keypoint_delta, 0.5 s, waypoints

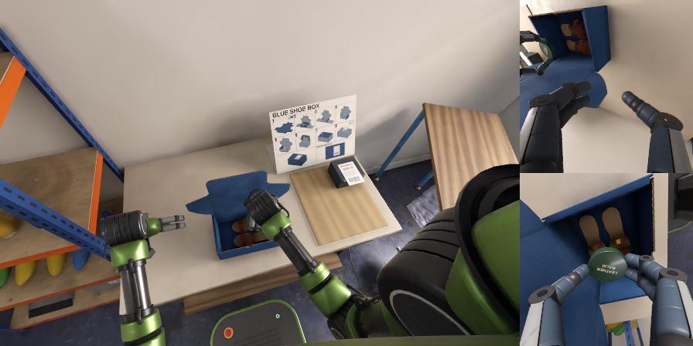R -23 827 359, -15 99 0, 1 0 -100, 47, tips 0 -31 145, 12 33 146, -12 33 147. L -284 751 302, 41 80 43, -89 46 -1, 44, tips 0 31 145, 12 -30 146, -12 -30 146. Base. Head -16 56. Camera 972, 0 83 56, 100 0 0

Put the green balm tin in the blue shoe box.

R396546480491500479504500509t500516496i500488498m500486497 L499500500497502500505498500t500500500i500500500m500500501 E500500
